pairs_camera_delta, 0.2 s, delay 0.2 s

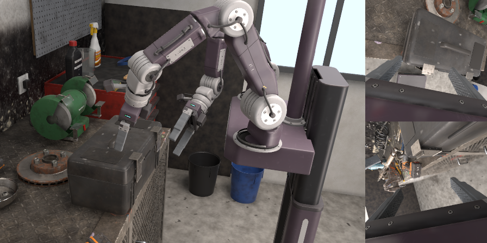R -23 76 1270, -48 80 -37, 9 46 88, 110. L -169 32 1155, -29 65 71, 25 -66 71, 110. Camera 797, 7 -91 -40

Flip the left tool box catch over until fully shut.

done
